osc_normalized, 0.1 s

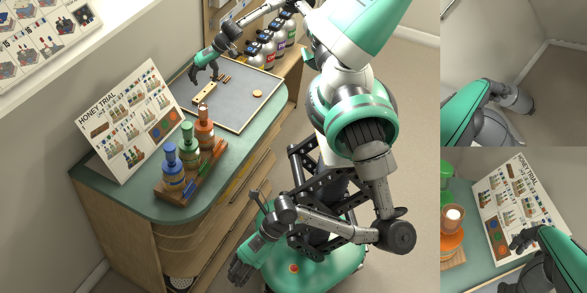R 452 -265 1050, 1 1 -100, 99 16 1, 55, tips 15 12 124, 24 82 125, 6 82 125, -10 40 66, -21 40 59. L 351 454 970, -1 1 -100, -82 -57 0, 96, tips 15 12 123, 21 -106 124, 4 -106 125, -12 -107 122, -28 -104 102. Base. Camera 448 1001 2083, -3 -67 -74, -100 5 -1

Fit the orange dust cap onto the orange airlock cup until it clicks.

[-0.112, -0.130, -0.065, -0.003, 0.000, -0.020, -0.14, 0.000, 0.000, 0.000, 0.000, 0.000, 0.000, 0.000, 0.000, 0.000, 0.000, 0.000, 0.000, 0.000, 0.000, 0.000, 0.000, 0.000, 0.000, 0.000, 0.000, 0.000, -1.00, 0.000, 0.000, 0.000, 0.000, 0.000, 0.000, 0.000, 0.000, 0.000, 0.000, 0.000, 0.000, 0.000, 0.000, 0.000, 0.000, 0.000, 0.000]
